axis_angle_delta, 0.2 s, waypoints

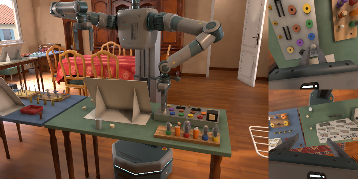R 512 -104 1236, 0 0 -100, 0 100 0, 128. L 383 433 880, 0 1 -100, 98 22 0, 29. Base. Camera 1522 1029 1394, -78 -56 -29, -58 81 -2

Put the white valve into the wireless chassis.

right position: 0.0 0.0 0.0
left position: 0.0 -0.1 0.1; rotation: -0.49 0.85 -0.17 0.1; gripper: 4.4
base: 0.0 0.0 0.0
